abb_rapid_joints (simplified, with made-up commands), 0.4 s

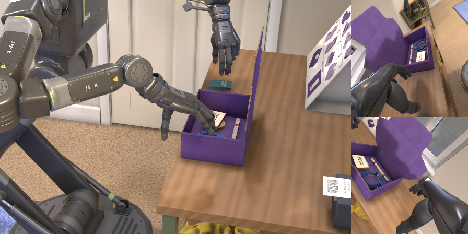R joints 21 73 -26 127 56 -52 23, 427 -269 913, 12 6 -99, 90 42 14, 95, tips 15 -8 124, 21 102 126, 4 102 126, -13 102 121, -28 100 105. L joints 44 57 -46 114 78 -64 -17, 429 196 880, 0 0 -100, -49 87 0, 71, tips 15 -4 125, 24 -90 125, 7 -90 126, -9 -40 66, -21 -39 59. Torso joints 290. Base. Camera 678 -1459 1662, -20 84 -50, 97 24 2
T_ROB_R: MoveAbsJ [20.8,72.7,-26.0,127.3,56.4,-51.9,23.2], v10, fine, tool0;
T_ROB_R: g_MoveTo 95.0;
T_ROB_R: Set_thumb [15.2,-8.2,124.0];
T_ROB_R: Set_index [20.9,101.7,125.6];
T_ROB_R: Set_middle [4.2,101.8,125.6];
T_ROB_R: Set_ring [-12.5,102.4,121.5];
T_ROB_R: Set_little [-27.6,99.6,104.8];
T_ROB_L: MoveAbsJ [43.6,57.4,-46.3,114.2,77.6,-63.7,-17.2], v10, fine, tool0;
T_ROB_L: g_MoveTo 71.2;
T_ROB_L: Set_thumb [15.0,-3.5,124.6];
T_ROB_L: Set_index [24.0,-89.8,125.3];
T_ROB_L: Set_middle [6.6,-89.6,125.5];
T_ROB_L: Set_ring [-9.4,-40.3,65.5];
T_ROB_L: Set_little [-21.4,-39.4,59.5];
Set_torso [289.9];
Set_base [0.0,0.0,0.0];

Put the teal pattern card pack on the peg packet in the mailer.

T_ROB_R: g_MoveTo 94.7;
T_ROB_R: Set_thumb [15.2,-7.7,124.3];
T_ROB_R: Set_index [20.8,101.9,125.7];
T_ROB_R: Set_middle [3.9,101.6,125.3];
T_ROB_R: Set_ring [-12.5,101.8,121.4];
T_ROB_R: Set_little [-28.0,100.8,104.6];
T_ROB_L: MoveAbsJ [43.5,60.8,-43.9,105.2,95.7,-70.0,-47.9], v150, fine, tool0;
T_ROB_L: g_MoveTo 71.8;
T_ROB_L: Set_thumb [15.1,-3.6,124.6];
T_ROB_L: Set_index [24.0,-89.2,125.3];
T_ROB_L: Set_middle [6.6,-89.3,125.5];
T_ROB_L: Set_ring [-9.5,-40.4,65.5];
T_ROB_L: Set_little [-21.0,-39.5,58.6];
